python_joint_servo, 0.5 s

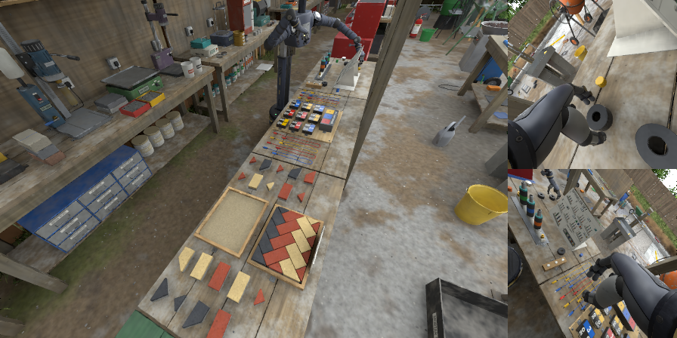R joints 14 80 33 97 109 -107 -29, 371 -480 424, 0 1 -100, 71 71 0, 27, tips 15 26 124, 23 68 126, 7 68 125, -10 40 66, -21 39 59. L joints 50 69 -72 79 97 -33 -28, 551 438 36, 1 0 -100, -90 44 0, 68, tips 15 -5 124, 23 -88 125, 6 -88 125, -10 -40 66, -21 -39 60. Torso joints 732. Base. Camera 1362 -2132 959, -49 49 -72, 75 66 -5
right.servo_j([0.249, 1.393, 0.576, 1.686, 1.896, -1.874, -0.499])
right.gripper.move(0.027)
right.move_thumb(0.015, 0.026, 0.124)
right.move_index(0.023, 0.068, 0.126)
right.move_middle(0.007, 0.068, 0.125)
right.move_ring(-0.010, 0.040, 0.066)
right.move_little(-0.021, 0.039, 0.059)
left.servo_j([0.867, 1.208, -1.253, 1.385, 1.701, -0.579, -0.490])
left.gripper.move(0.068)
left.move_thumb(0.015, -0.005, 0.124)
left.move_index(0.023, -0.088, 0.125)
left.move_middle(0.006, -0.088, 0.125)
left.move_ring(-0.010, -0.040, 0.066)
left.move_little(-0.021, -0.039, 0.060)
torso.move(0.732)
base.move(0.000, 0.000, 0.000)

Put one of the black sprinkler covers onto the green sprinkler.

right.move_ring(-0.010, 0.040, 0.065)
left.servo_j([0.842, 1.185, -1.250, 1.352, 1.716, -0.557, -0.522])
left.gripper.move(0.052)
left.move_thumb(0.015, -0.014, 0.124)
left.move_index(0.023, -0.079, 0.125)
left.move_middle(0.006, -0.080, 0.125)
